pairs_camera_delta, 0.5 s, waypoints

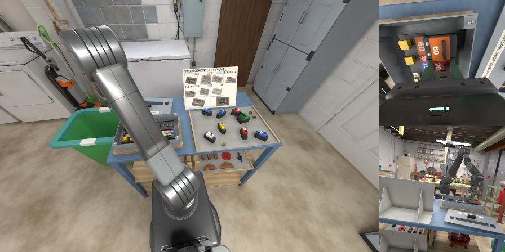R -353 -20 805, 0 67 74, -13 -73 67, 39. Camera 667, 0 -67 -74

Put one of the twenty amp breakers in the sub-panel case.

position x=+0 y=+1 z=+0 rotation rx=-0.1 ry=+0.1 rz=-0.1 grip=+14
